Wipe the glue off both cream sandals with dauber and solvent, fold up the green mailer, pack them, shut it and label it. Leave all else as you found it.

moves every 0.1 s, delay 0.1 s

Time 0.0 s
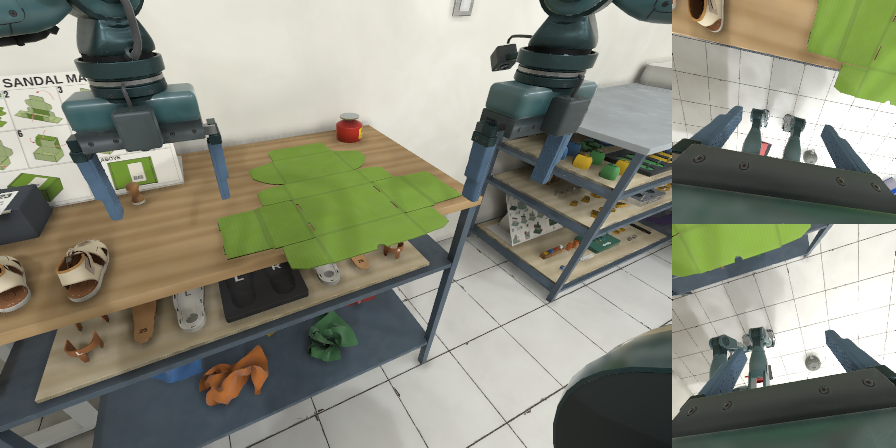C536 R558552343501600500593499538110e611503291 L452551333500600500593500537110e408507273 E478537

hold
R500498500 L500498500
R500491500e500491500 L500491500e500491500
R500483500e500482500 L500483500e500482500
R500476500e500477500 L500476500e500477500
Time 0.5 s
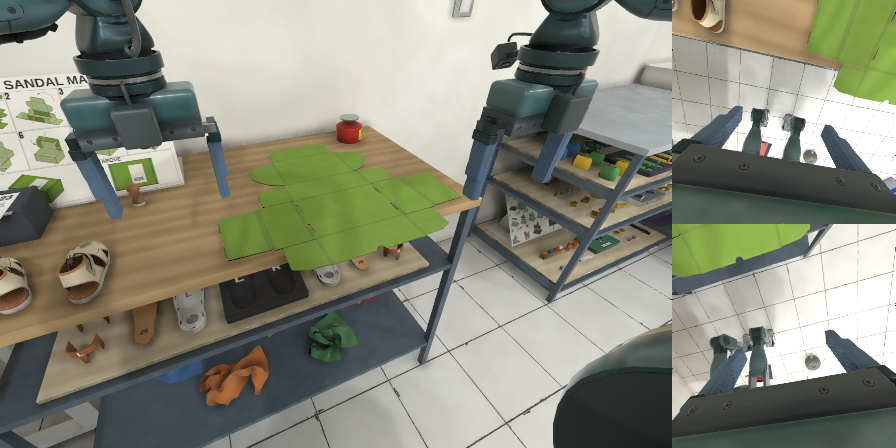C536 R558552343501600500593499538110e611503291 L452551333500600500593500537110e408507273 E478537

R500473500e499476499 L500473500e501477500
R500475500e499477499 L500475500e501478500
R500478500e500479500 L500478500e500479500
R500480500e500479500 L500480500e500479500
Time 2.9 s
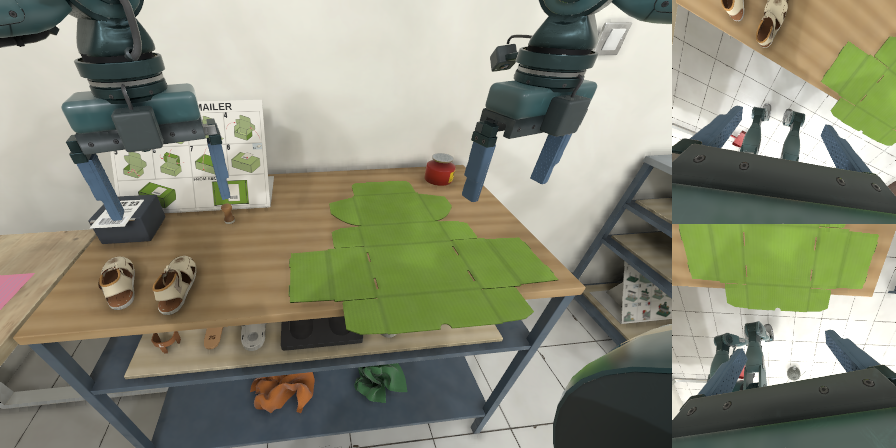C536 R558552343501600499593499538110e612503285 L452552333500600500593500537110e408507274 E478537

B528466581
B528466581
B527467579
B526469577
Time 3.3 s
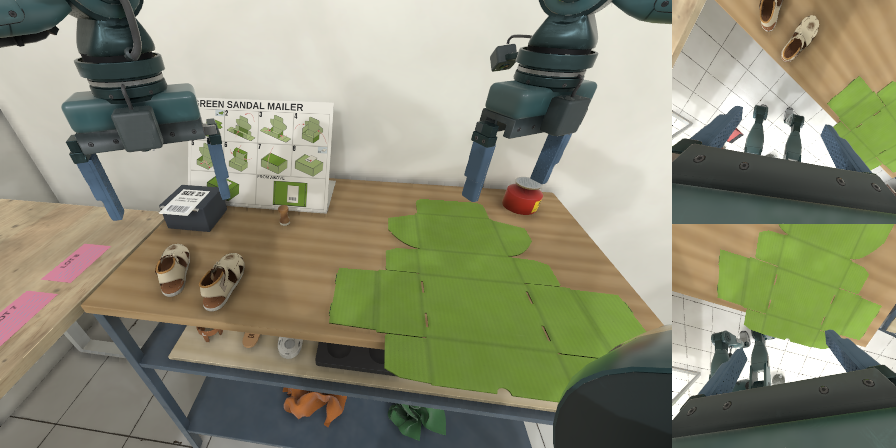C537 R558552343501600499593499538110e612503286 L452552333500600500593500537110e408507274 E478537

B524471572
B522472567
B520475560
B517478552
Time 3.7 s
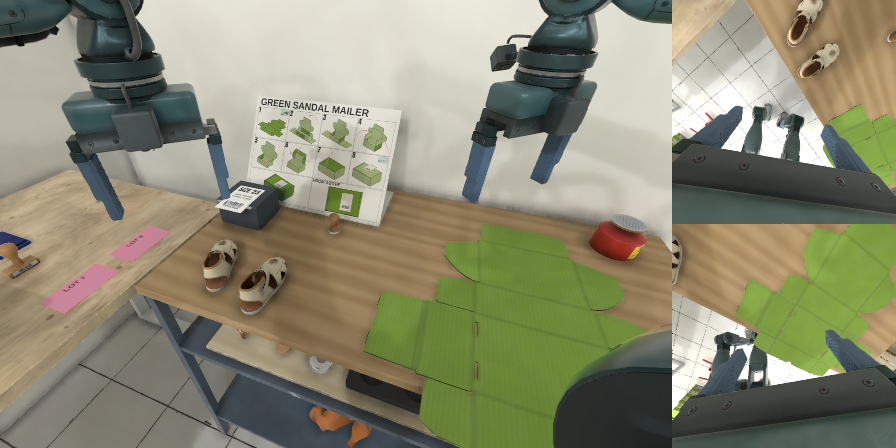C537 R558552343501600499593499538110e611503291 L452552333500600500593500537110e407507273 E478537

B514481544
B511485535
B508489525
B505494515
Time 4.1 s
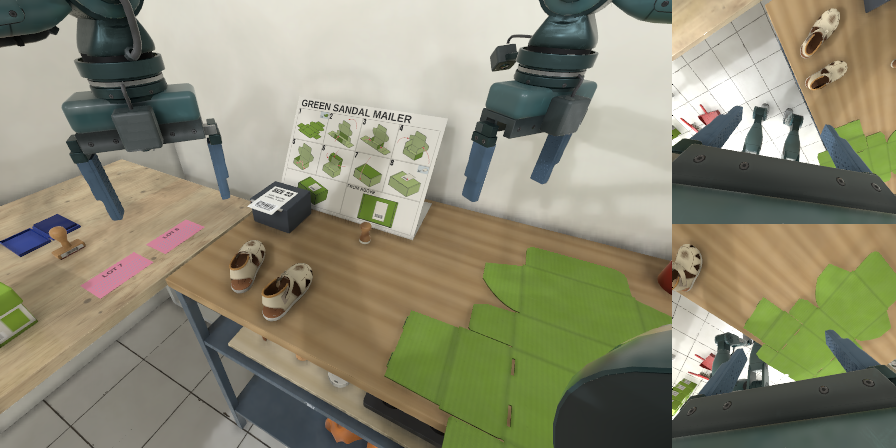C537 R558552343501600499593499538110e611503290 L452552333500600500593500537110e407507273 E478537

hold
hold
hold
hold
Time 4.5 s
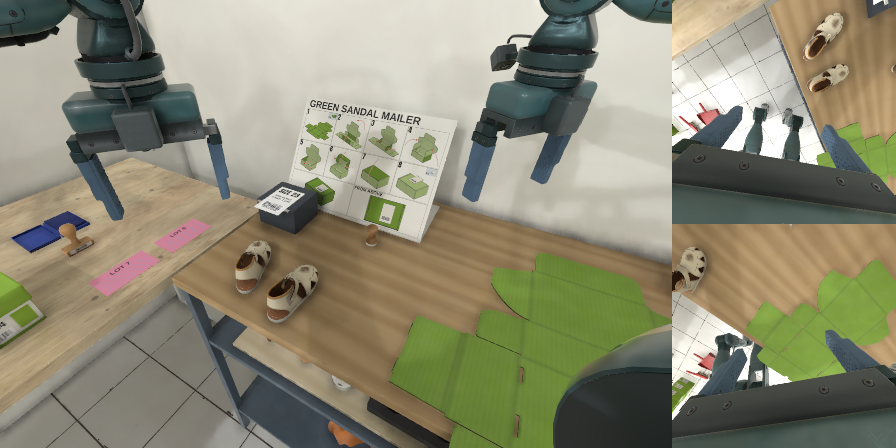C536 R558552343501600500593499538110e611503291 L452552333500600500593500537110e407507273 E478537

hold
E496500
E477501
E446502
E413503
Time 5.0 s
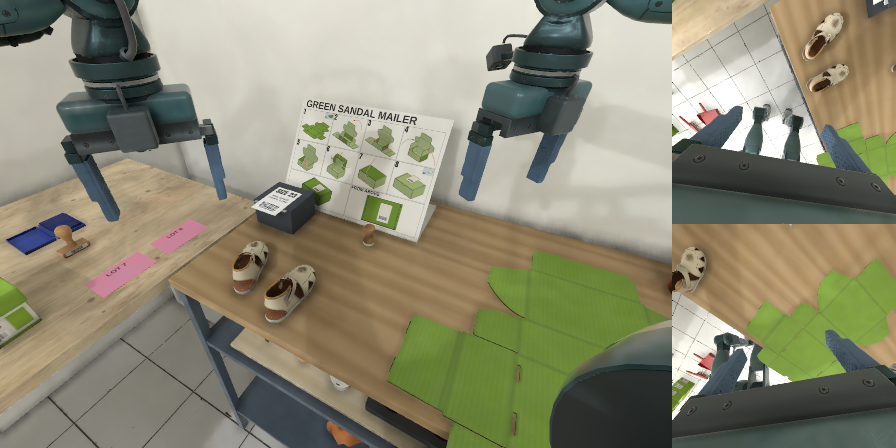C537 R552552346501600500591499542110e608503296 L448551331500600500591500541110e406507269 E475537

E391503
E387504
E403503
E435502
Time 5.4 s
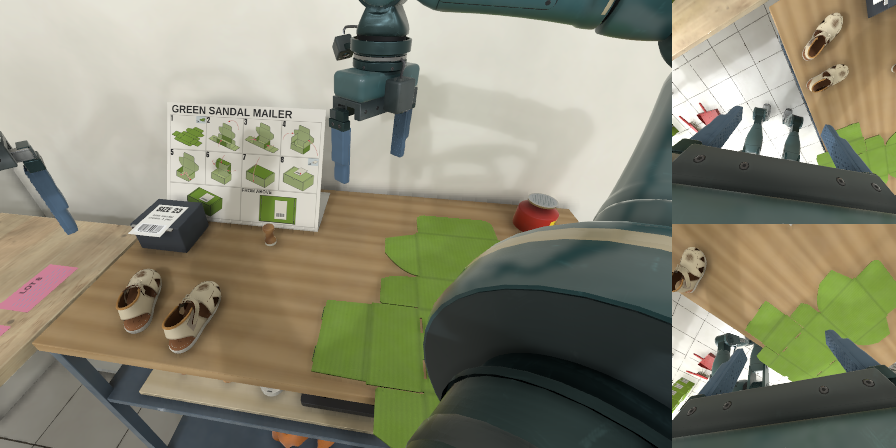C538 R493552356501600500560499580110e566503339 L407551294500600500561500579110e400507220 E447538

hold
hold
hold
hold
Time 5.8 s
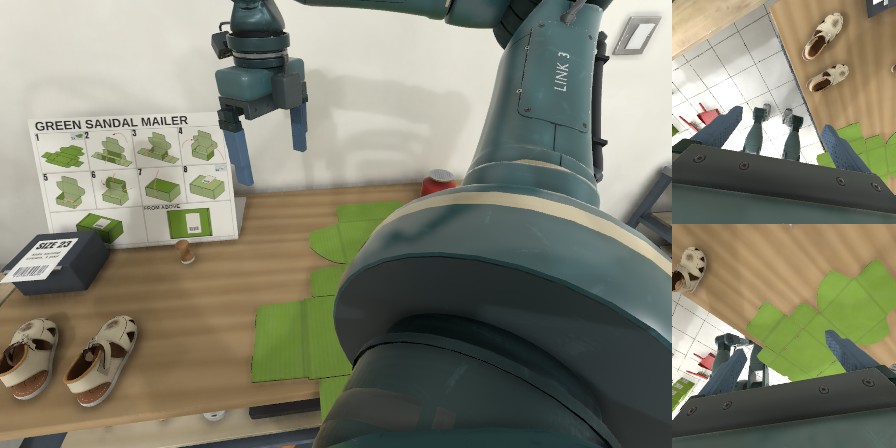C538 R479552355501600500550499586110e553502346 L401551283500600500551500586110e402507208 E440538

hold
hold
R511520504501498503460
R520538507502497505460
R519538506502497505460
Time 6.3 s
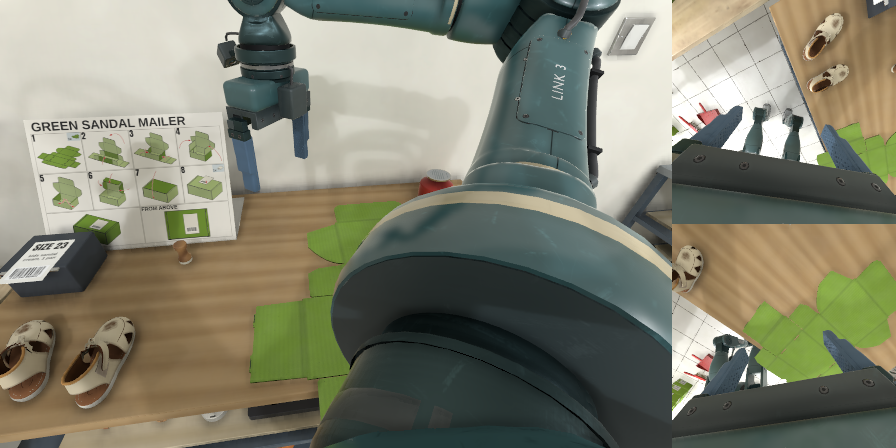C538 R483560356497600502548500588095e559513349 L401551283500600500551500586110e402507208 E440538

R513526504501497503460e516546507
R509520502501497502466e513527500
R508519502501498503500e515505492
R509524504502498504500e519486484
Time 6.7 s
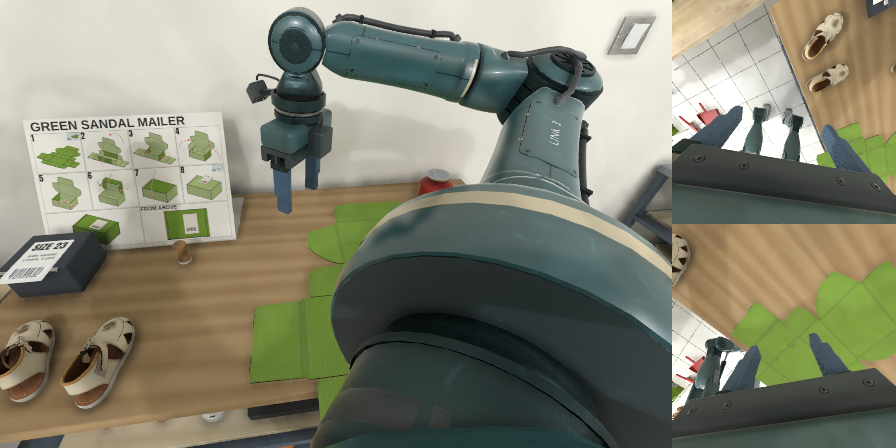C538 R487570357492600503545501589059e566526349 L401551283500600500551500586110e402507208 E440538

R509536509503497505500e519479481
R503545513503495507500
R486544515503494509500
R468536516503494510500
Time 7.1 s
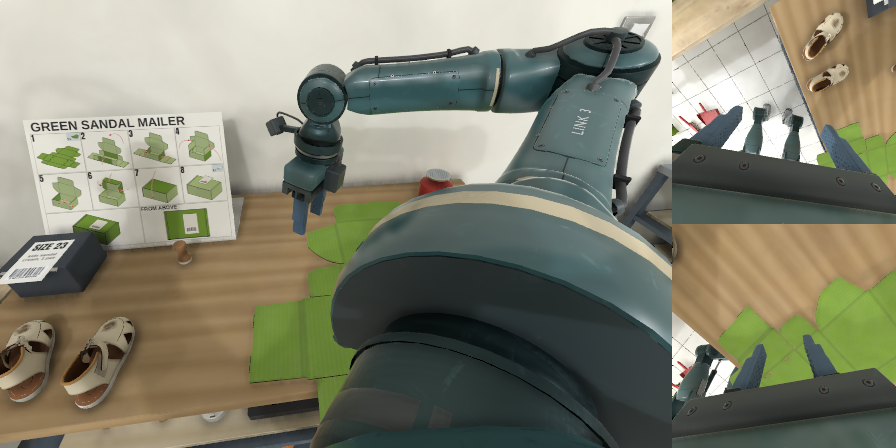C538 R487587362481598506538502592052e570522345 L401551283500600500551500586110e402507208 E440538

R456527516503494509500
R450518515503495508500
R447513514503496507500
R446511514503496507500
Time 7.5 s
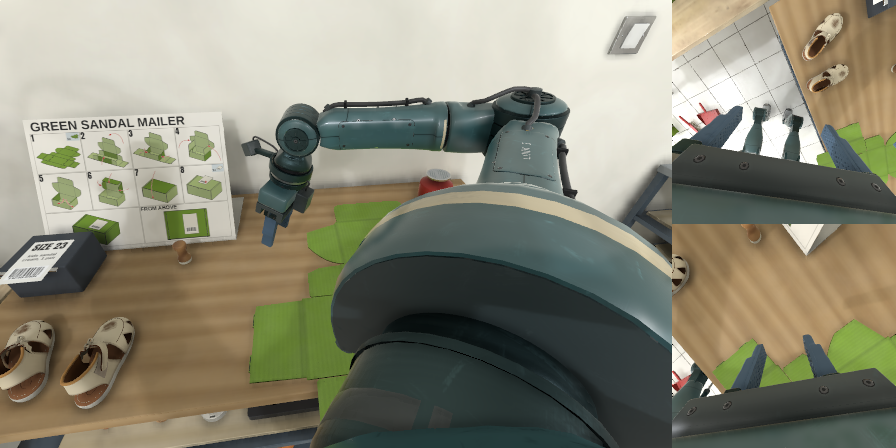C538 R466596369469595508530502595052e558545355 L401551283500600500551500586110e402507208 E440538

R446511514503496507500
R446511513503496507500
R446510513503496507500
R446510514503496507500
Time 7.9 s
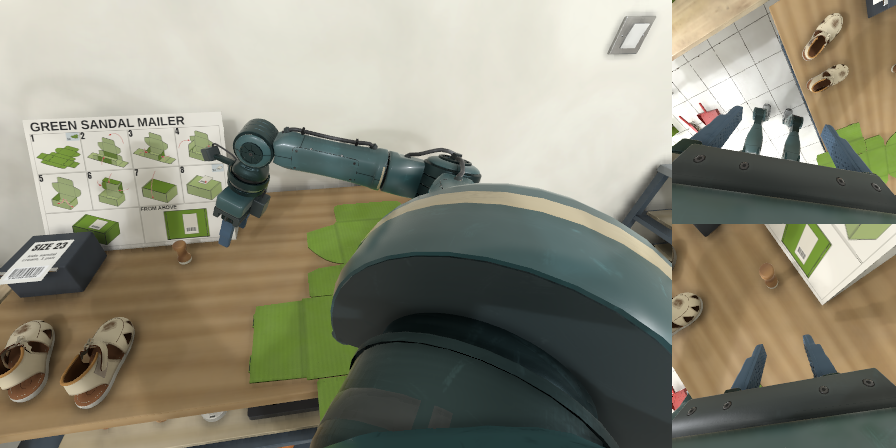C538 R443601374459591509524501597052e538565357 L401551283500600500551500586110e402507208 E440538

R446510514502496507500
R453509512502496506500
R473505507
hold
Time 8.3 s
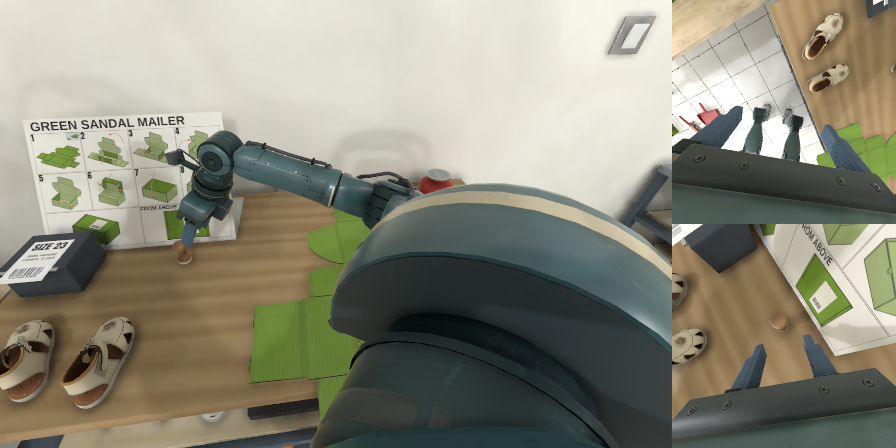C538 R425605379451587509518500598052e523572356 L401551283500600500551500586110e402507208 E440538

hold
hold
R500500500
hold
R492510500
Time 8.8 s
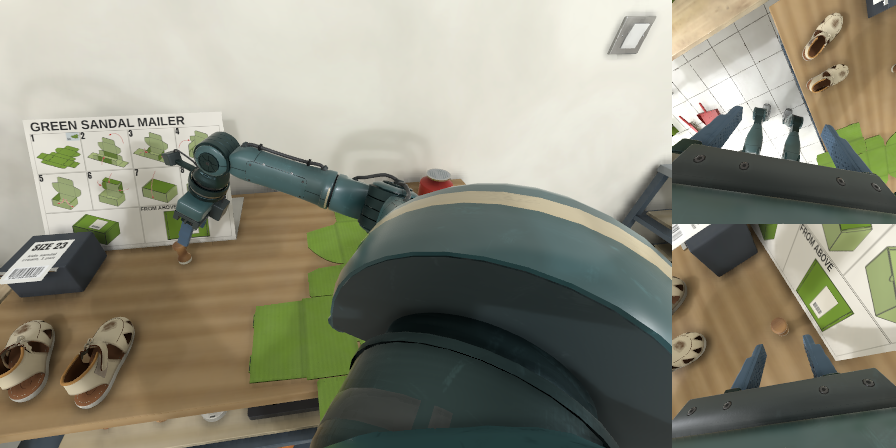C538 R425604379451587509519500598052e522572356 L401551283500600500551500586110e402507208 E440538

R482523500
R479529500
R483526501
R486524502
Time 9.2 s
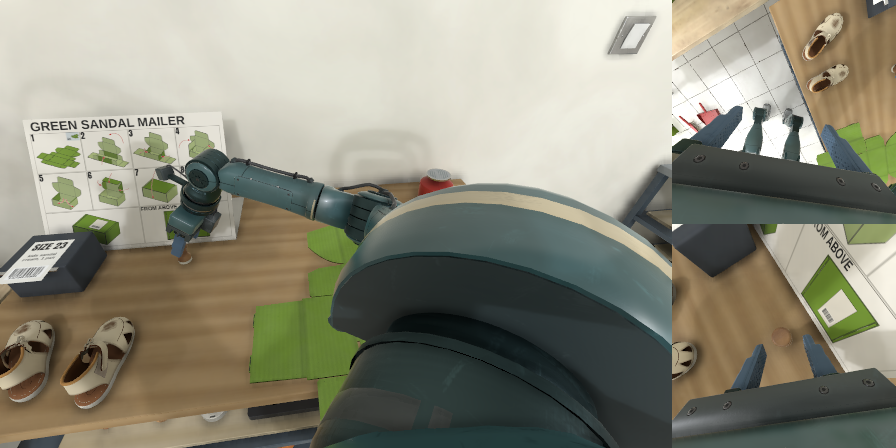C538 R417615379451587509519500598052e515576353 L401551283500600500551500586110e402507208 E440538

R487523502
R490517502
hold
hold
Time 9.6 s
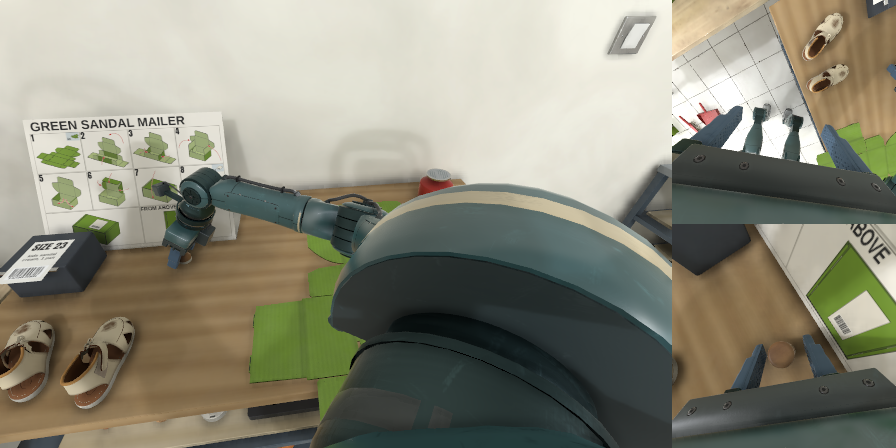C538 R413622380451587509519500598052e511578351 L401551283500600500551500586110e402507208 E440538

R500499500500500500460
R500500500500500500460
R500500500500500500460
R501500500500500500462
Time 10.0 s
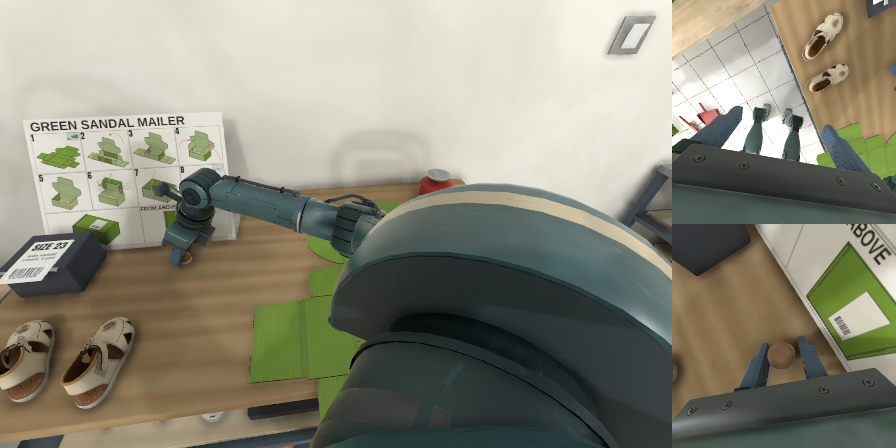C538 R413622380451587509519500598029e511578351 L401551283500600500551500586110e402507208 E440538

hold
R500500500
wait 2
R503484499 L495513505504504504460
R509467498 L490527511509507509460
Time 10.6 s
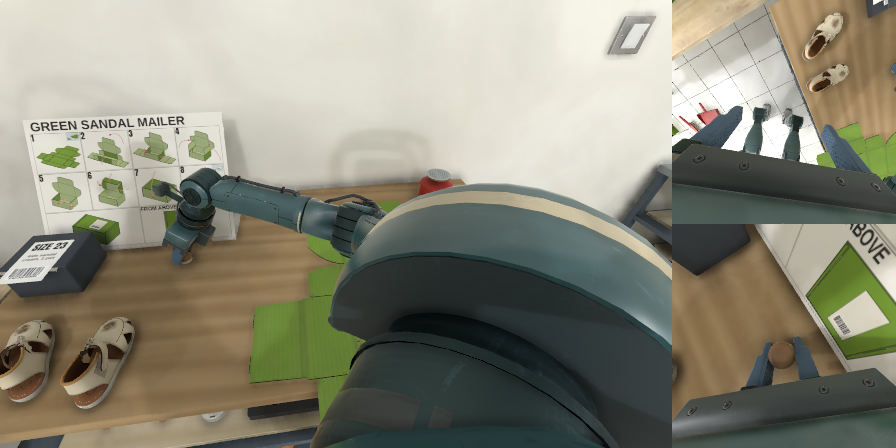C538 R414621380451587509519500598027e512578351 L401551283499600501552500586110e401508207 E440538

R519459499500501500500 L489533513511509510460
R528461501500503500500 L489531513511509510463
R536474508500509500500 L489531513511509511500
R540487515500515500500 L489531513511508511500
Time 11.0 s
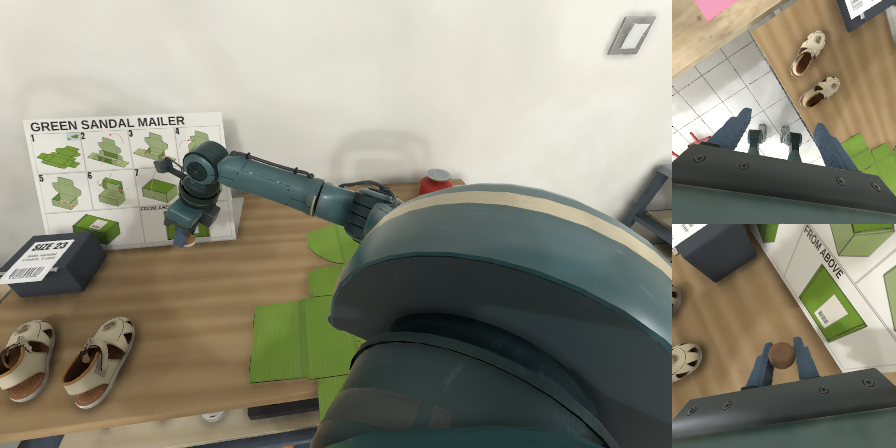C538 R423605380451587511522500597027e522572355 L396565289486597517563495578078e397514203 E440538

R542495520500518500500e538488504 L489531513510508510500
R543497521499519500500e538484503 L488530513510509510500
R543497521499520500500 L489531513511509510500
R543497521500519500500 L490530513511508510500
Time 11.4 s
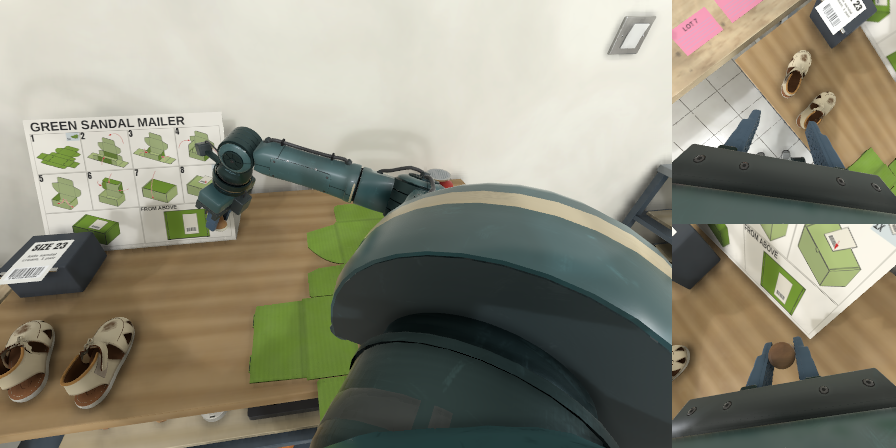C538 R441602388456587523548500588027e539566357 L391578294475590535573494568064e394521201 E440538

R543497521500519500500 L490530513511508510500
R544498521500519500500 L490530513511509511500
R544497520500519500500 L490530512510509511500
R545496520500519499500 L490529513510509511500
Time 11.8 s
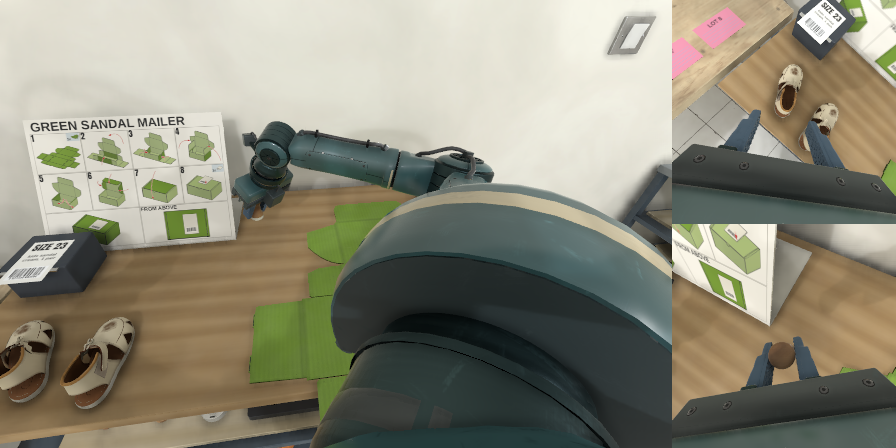C538 R460601397464586535570500571027e553555356 L387592300468579553582495557064e392531199 E440538

R545497520500519499500 L490529513511509510500
R544497520500519500500 L491527512510508509500
R544497520500520500500 L494517507506505506500
R545497520500520500500 L498505502503502503500
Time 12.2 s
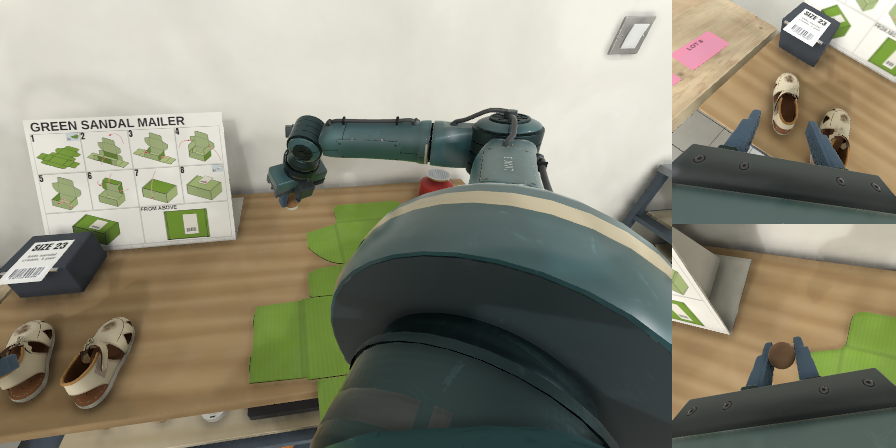C538 R479600406476586544588500548027e561538353 L384603305465566567589499546064e391542198 E440538

R545497520500519500500
R545496520500519500500 L500500500
R545497519500519500500
R545497519500519500500
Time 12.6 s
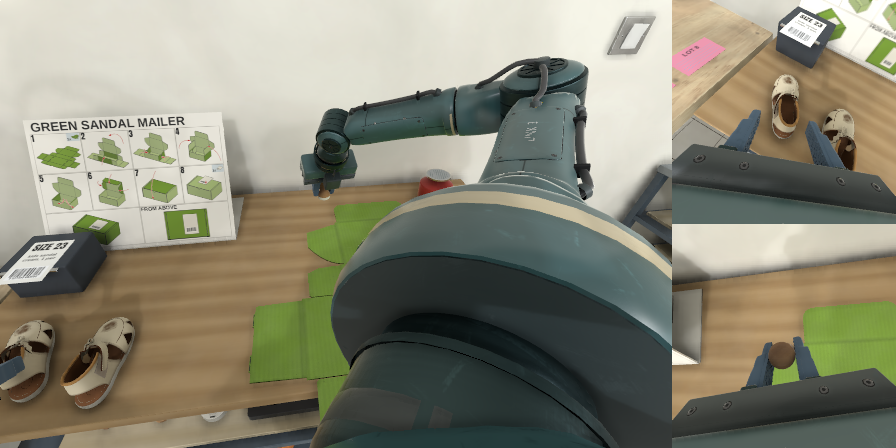C538 R498598414489586549598500521027e564524349 L383604306465564568589500546064e391543198 E440538

R545497518499519500500
R545497518499519499500
R545497518500519499500
R545497518500519500500
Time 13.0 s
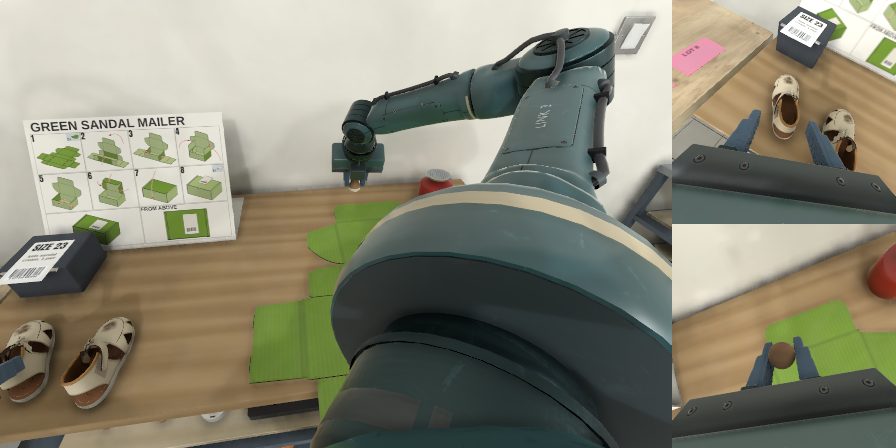C538 R517597422504587549600500493027e566520347 L383604306465564568589500546064e391543198 E440538

R545497518500519500500
R544497518500519500500
R544497518500519500500
R544497517500519499500
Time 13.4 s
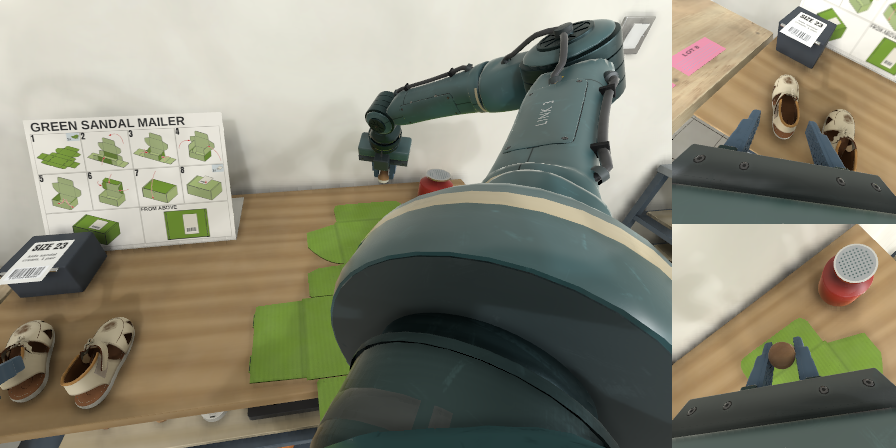C538 R537596430517587547594500465027e566520347 L383604306465564568589500546064e391543198 E440538

R544497517500519499500
R544497517500519500500
R544497516500519500500
R544497516500519500500
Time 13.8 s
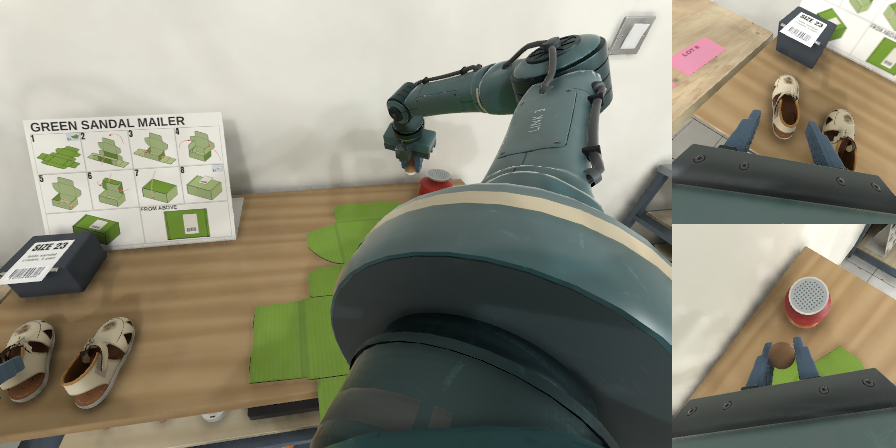C538 R556594438530587540580500440027e565525349 L383604306465564568589500546064e391543198 E440538

R541497517501518499500
R538497516501516499500
R527499509500512500500
R513501502
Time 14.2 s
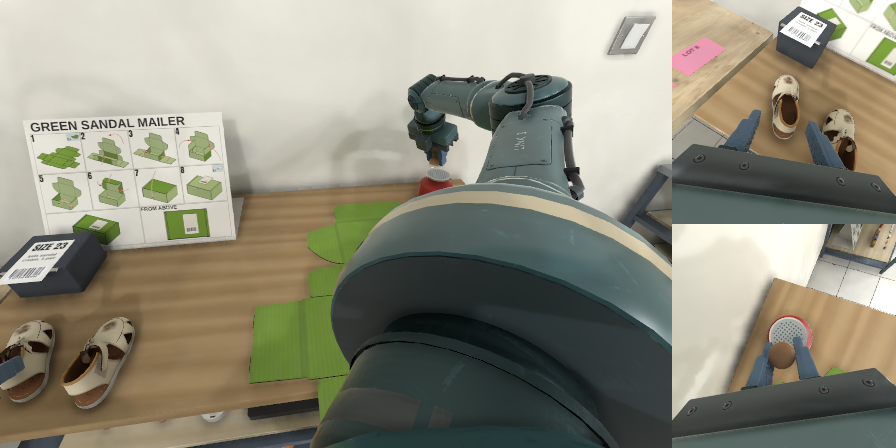C538 R574593444539587530561500421027e561539353 L383604306465564568589500546064e391543198 E440538

R503500500500501499500
hold
R499500501
hold
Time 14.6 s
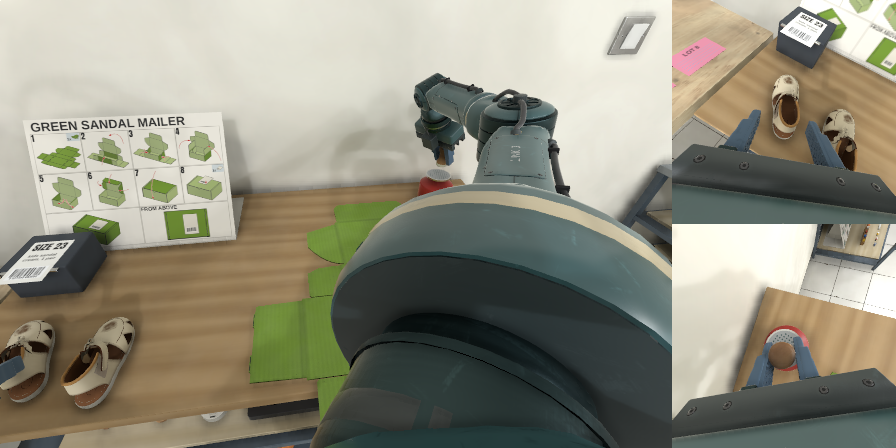C538 R574593444540587530560500420027e561540353 L383604306465564568589500546064e391543198 E440538

hold
R499514503 L497508513500496500500
R499528505 L494517526500493500500
R499530505 L493523528
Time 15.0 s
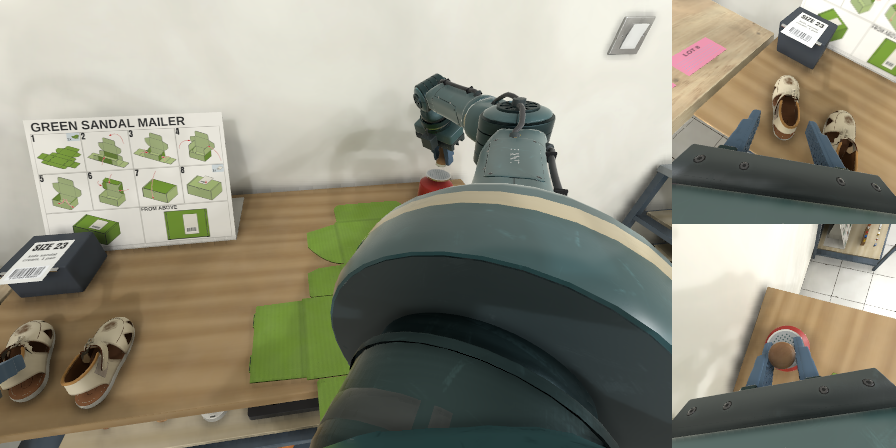C538 R574597446540587530560500420027e558546355 L382606310463564567587500549064e393546205 E440538

R500518502 L491523521500498500500
R500510500 L489522515
L491521515
L495513510
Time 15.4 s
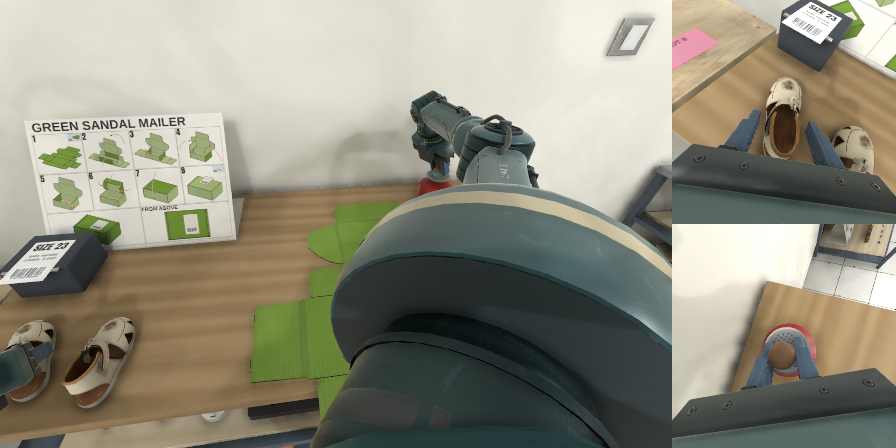C538 R575601447540586531560500420027e557549355 L378617319461564566585499552064e396553214 E440538

L499505504
hold
L500500501500500501460
L500500501500500501460
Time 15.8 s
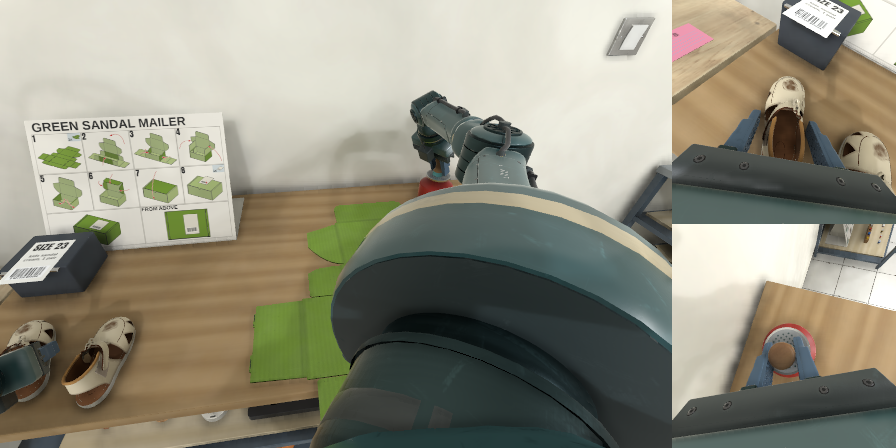C538 R575601447540586531560500420027e557549355 L378618320461564566586500552064e397554215 E440538

L500500501499500500460
L501500501499500500460
L501499501500500500490
L501500501500500500490
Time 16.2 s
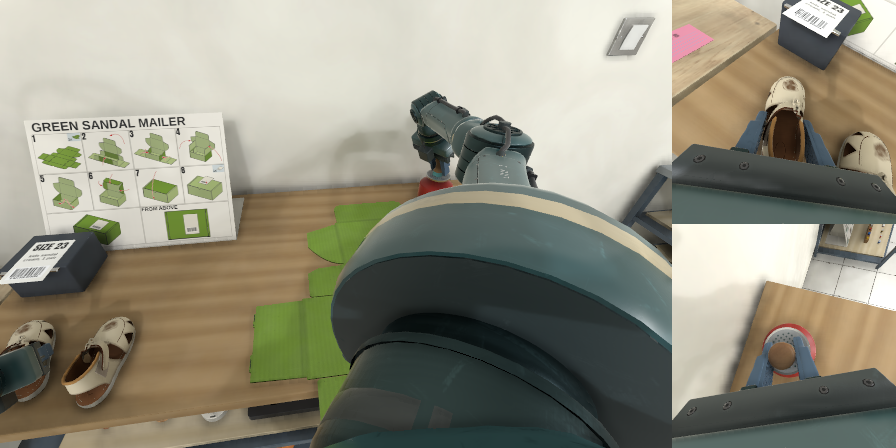C538 R575601447541586531560500420027e557549355 L378618320460564565586500552047e397554215 E440538

L500500501500500500490
hold
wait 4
L500500502
hold
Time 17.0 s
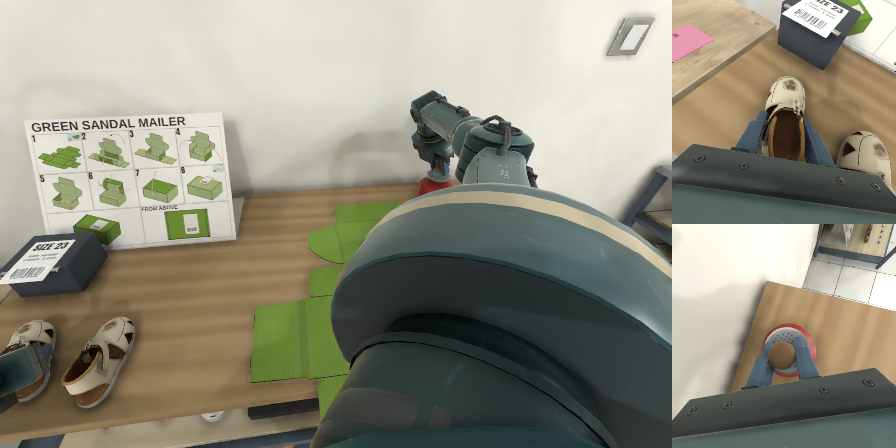C538 R575601447541586531560500420027e557549355 L377618320460564566586500552047e397554215 E440538

L501500502
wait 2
R490494496500497501500 L501502501
R478481491500493501500e519453493 L500503501
R464480483499488501500e516443489
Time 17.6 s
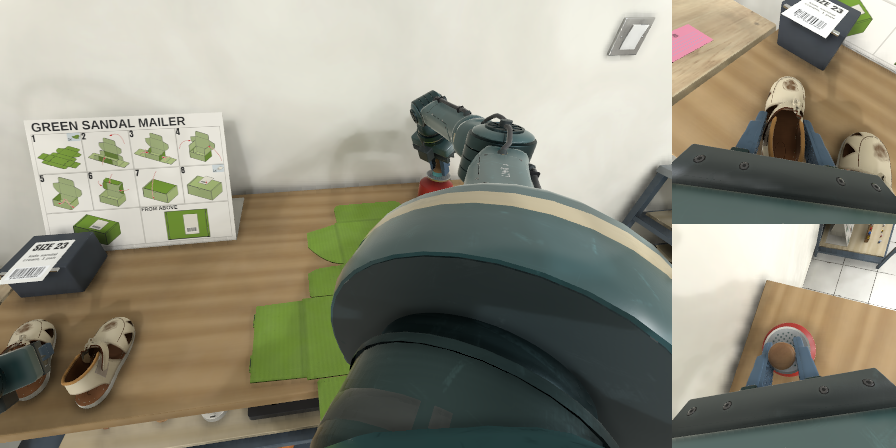C538 R570598445539586533564500423027e561539353 L377618320460564566586500552047e396554214 E440538

R456492475499486502500e512452488
R452502473499485501500
R451502473499484501500
R449501474499483502500
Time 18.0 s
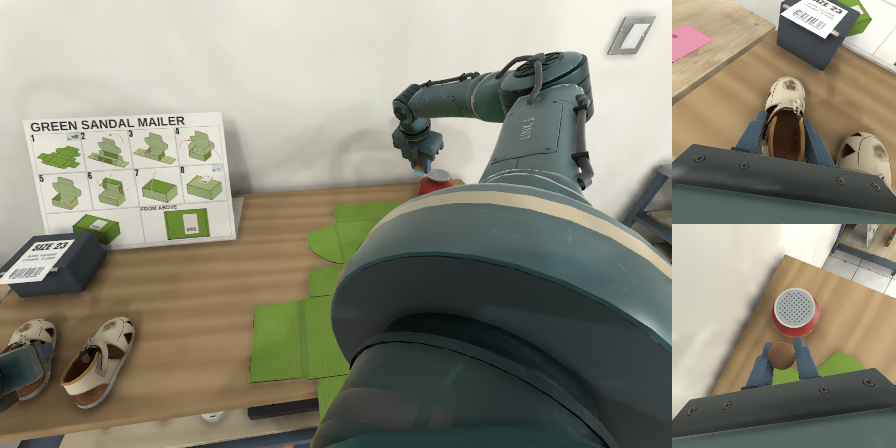C538 R553597435531587539578501437027e565523349 L377618320460564566586500552047e397554214 E440538

R449501474499483502500
R450501475499484501500
R449501475500484501500
R450501474500484501500
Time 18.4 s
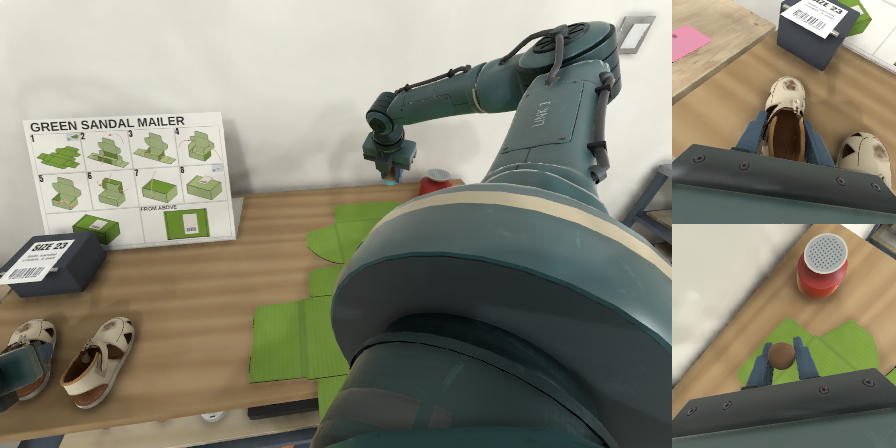C538 R529597423517588544592502460027e565519347 L377618320460564566586500552047e397554214 E440538

R450501474500484501500
R450501474499484501500
R450502474499484501500
R450502474499483502500
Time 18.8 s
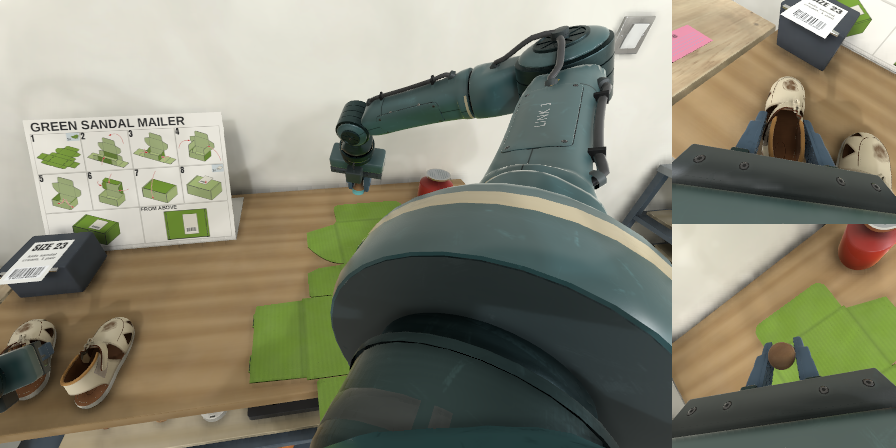C538 R510597413507588547598503480027e564523349 L377618320460564566586500552047e397554214 E440538

R450502474499483502500
R450502474500484501500
R449502473500484501500
R450502473499484501500
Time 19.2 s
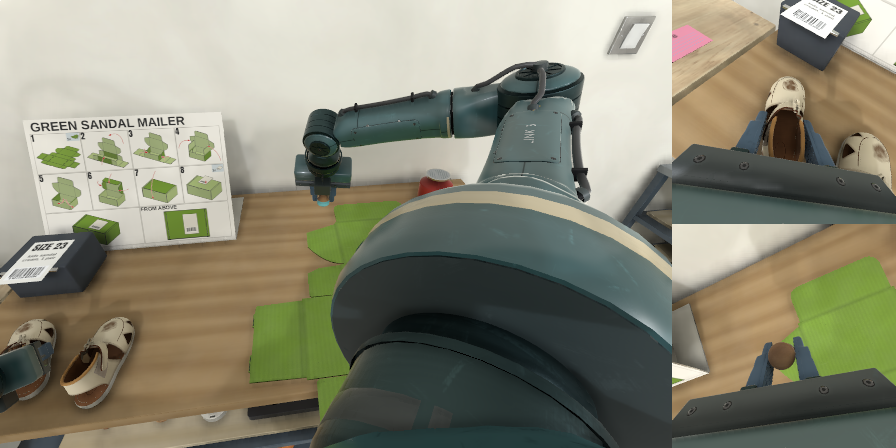C538 R488598401494588546600505505027e561538353 L377618320460564566586500552047e397554214 E440538

R450502473499484501500
R450502473500484501500
R450501473500484501500
R450501472499483500500
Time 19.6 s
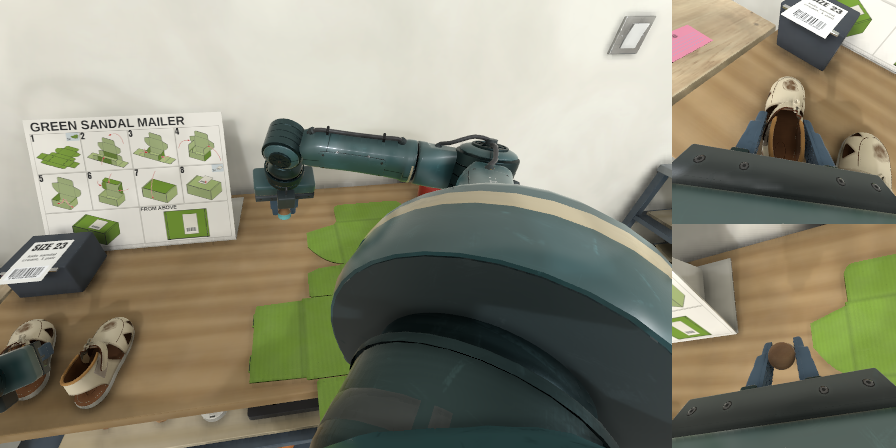C538 R464599388480589542595506531027e548562355 L377618320460564566586500552047e397554214 E440538

R450501472499483500500
R450502472499484501500
R451502471499484501500
R451501471499484500500
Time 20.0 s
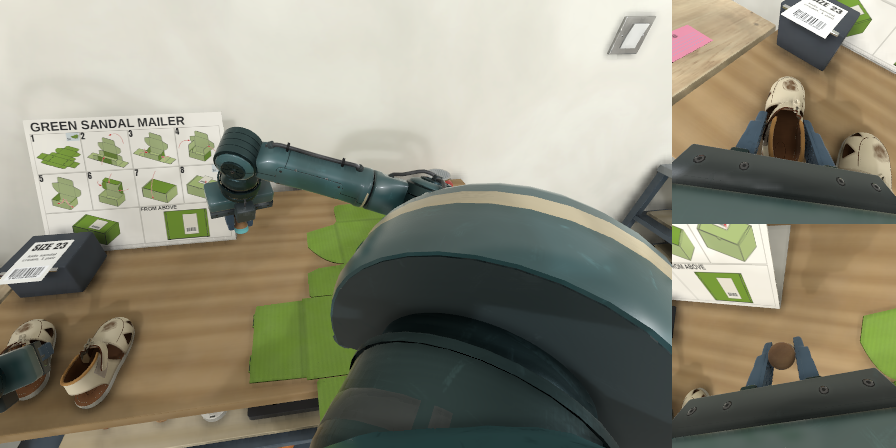C538 R446599377472589535586507550027e530573355 L377618320460564566586500552047e397554214 E440538

R451501472499484500500
R451501472499484500500
R451501472498483500500
R451501472498483501500
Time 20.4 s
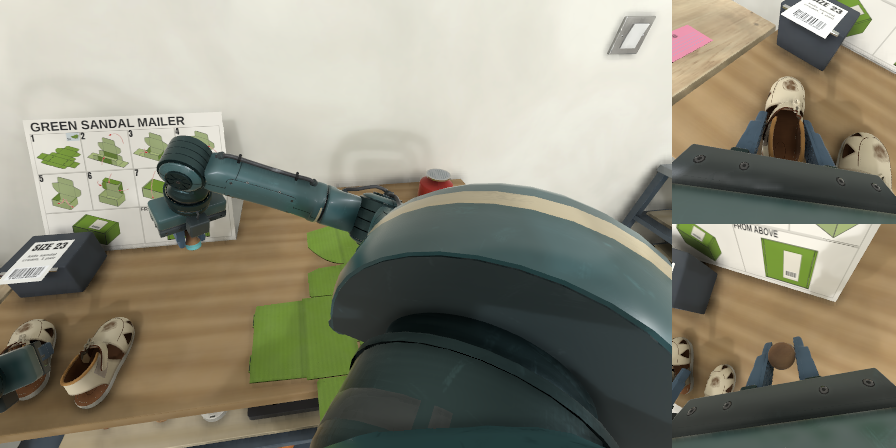C538 R425600365465590526572508569027e511577352 L377618320460564566586500552047e397554214 E440538

R452501471499484501500
R452501471499484501500
R452501471499484501500
R452501471499484501500
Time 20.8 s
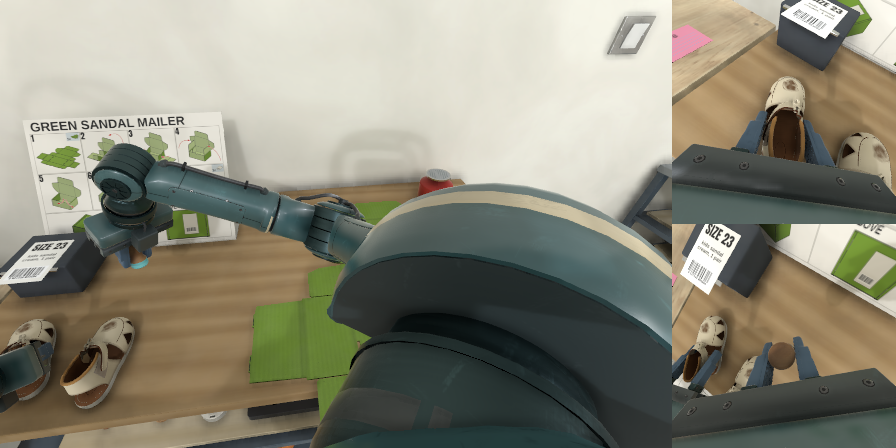C538 R404600353459590515553510584027e494576346 L377618320460564566586500552047e397554214 E440538

R452501472499484500500
R452500472499484500500
R452500471499484501500
R452501471499484501500
